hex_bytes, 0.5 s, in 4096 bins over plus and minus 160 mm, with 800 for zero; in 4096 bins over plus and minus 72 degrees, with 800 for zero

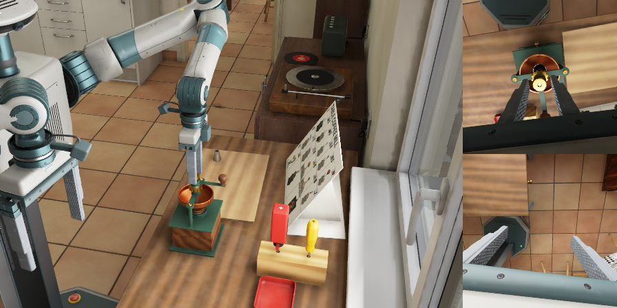R -308 620 694, 0 100 0, -36 0 -93, 128. L -96 843 1208, 0 100 0, 21 0 98, 44. Base. Camera 1080, 0 54 84, 100 -1 0

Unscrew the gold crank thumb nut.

8008008008008008000007F88087FA800800800EF1800800800
